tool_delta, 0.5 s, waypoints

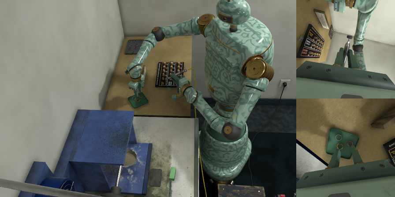R -190 1296 1301, -1 100 1, 53 0 85, 34. L 38 1140 1259, -51 1 86, 0 -100 1, 15. Base. Camera 1358, -7 72 69, 100 10 0

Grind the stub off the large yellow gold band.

R498483500500500570500 L500500500500500500485 B500500500
